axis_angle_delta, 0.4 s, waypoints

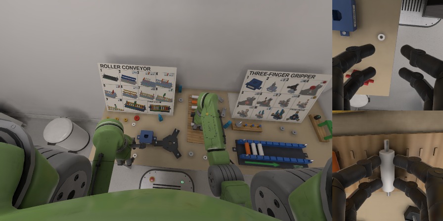R 436 -150 29, -1 0 -100, -100 4 1, 13, tips 19 -15 146, 18 15 146, -18 15 146, -18 -15 146. L 216 180 161, 0 0 -100, -100 -6 0, 33, tips 18 25 146, 18 -25 147, -18 -25 147, -18 25 147. Base. Camera 96 5 813, 47 4 -88, 8 -100 0

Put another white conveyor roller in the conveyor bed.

right position: 0.6 -2.0 5.2; rotation: 0.16 0.03 -0.99 6.3; gripper: 0.0; thumb: 0.0 1.4 -0.6; index: 0.0 -2.1 -1.0; middle: 0.0 -2.1 -1.0; ring: 0.0 2.1 -1.0
left position: 0.0 0.0 0.0; gripper: 3.3; thumb: 0.0 0.0 -0.1; index: 0.0 0.0 -0.1; middle: 0.0 0.0 -0.1; ring: 0.0 0.0 -0.1
base: 0.0 0.0 0.0
